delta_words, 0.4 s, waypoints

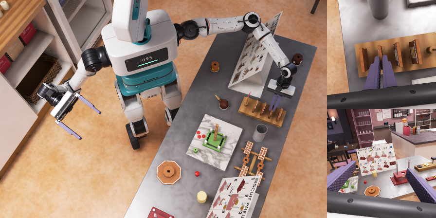R -425 1330 637, 79 16 -60, -62 26 -74, 128. L 469 1661 857, -15 94 -30, -90 0 44, 6. Base. Camera 1725, -6 88 47, 100 7 0

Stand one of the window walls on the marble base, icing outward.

L up 16 tipaway 0 close 2 B500500500
